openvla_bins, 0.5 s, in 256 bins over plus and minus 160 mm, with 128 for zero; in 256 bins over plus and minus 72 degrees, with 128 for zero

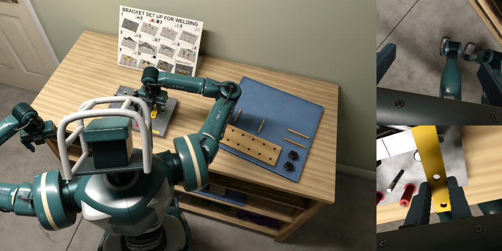R -142 -69 1321, 0 55 84, 95 26 -17, 23. L -543 75 1187, -1 54 84, 96 -24 17, 110. Base. Camera 1200, 1 -54 -84

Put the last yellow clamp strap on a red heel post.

74 122 134 128 127 127 1 128 128 128 128 128 128 255 128 128 128
